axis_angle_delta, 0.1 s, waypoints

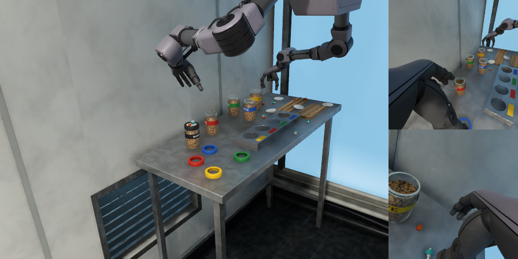R 456 -409 102, 2 1 -100, 100 0 2, 70, tips 15 4 125, 24 89 126, 5 89 126, -11 40 66, -27 38 59. L 351 331 321, -32 -38 -87, -77 64 0, 96, tips 15 12 123, 26 -105 124, 5 -106 125, -16 -106 122, -40 -102 103. Base. Camera -517 1300 687, 63 -67 -39, -75 -66 -7

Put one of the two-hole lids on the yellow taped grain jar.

right position: -0.9 -5.7 -3.4; rotation: -0.41 0.89 0.20 1.0; gripper: 6.9; thumb: 0.0 0.0 0.0; index: 0.0 0.0 0.0; middle: 0.0 0.0 0.0; ring: 0.0 0.0 0.1; little: 0.0 0.0 0.0
left position: 0.0 0.0 0.0; thumb: 0.0 0.0 0.0
base: 0.0 -0.1 0.0
